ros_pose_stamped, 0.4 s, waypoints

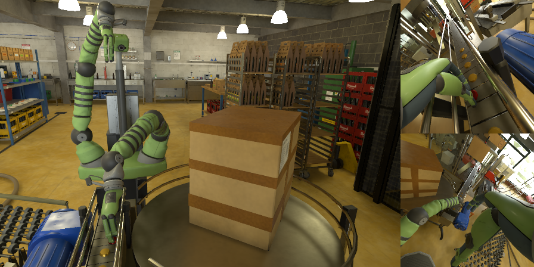R 361 -7 587, 0 0 -100, 100 0 0, 118, tips 15 -28 141, 23 110 144, 6 110 144. L 872 10 17, 7 6 -100, -100 1 -7, 12, tips 16 -19 147, 16 -56 143, 6 -37 69. Camera 1617 121 580, -93 23 -27, 23 97 2
right_pose: {position: {x: 0.3608, y: -0.0069, z: 0.5874}, orientation: {x: -0.707, y: -0.707, z: 0.001, w: 0.000}}
right_gripper: {position: 0.1181}
right_thumb: {thumb_x: 0.0151, thumb_y: -0.0277, thumb_z: 0.1408}
right_index: {index_x: 0.0232, index_y: 0.1102, index_z: 0.1438}
right_middle: {middle_x: 0.0062, middle_y: 0.1104, middle_z: 0.1438}
left_pose: {position: {x: 0.8723, y: 0.0104, z: 0.0170}, orientation: {x: -0.704, y: 0.709, z: -0.003, w: 0.044}}
left_gripper: {position: 0.0119}
left_thumb: {thumb_x: 0.0157, thumb_y: -0.0195, thumb_z: 0.1470}
left_index: {index_x: 0.0158, index_y: -0.0562, index_z: 0.1427}
left_middle: {middle_x: 0.0064, middle_y: -0.0366, middle_z: 0.0691}

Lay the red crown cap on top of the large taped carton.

right_pose: {position: {x: 0.3611, y: -0.0070, z: 0.5873}, orientation: {x: -0.707, y: -0.707, z: 0.001, w: 0.000}}
left_pose: {position: {x: 0.8714, y: 0.0111, z: 0.0202}, orientation: {x: -0.701, y: 0.710, z: -0.025, w: 0.065}}
left_gripper: {position: 0.0006}
left_thumb: {thumb_x: 0.0154, thumb_y: -0.0300, thumb_z: 0.1476}
left_index: {index_x: 0.0158, index_y: -0.0489, index_z: 0.1404}
left_middle: {middle_x: 0.0067, middle_y: -0.0367, middle_z: 0.0669}
